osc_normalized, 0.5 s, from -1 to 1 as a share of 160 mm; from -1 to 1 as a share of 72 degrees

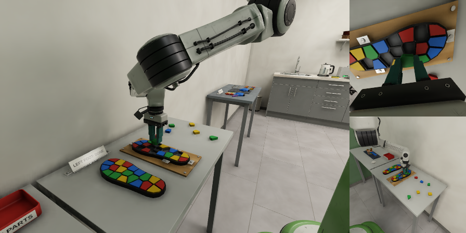R 695 24 58, 0 0 -100, 98 -18 0, 30. Base. Camera 361 640 414, 35 -88 -33, -92 -38 3

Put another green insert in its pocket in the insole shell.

[0.000, -0.055, -0.028, 0.001, 0.000, -0.006, 1.00, 0.000, 0.000, 0.000]
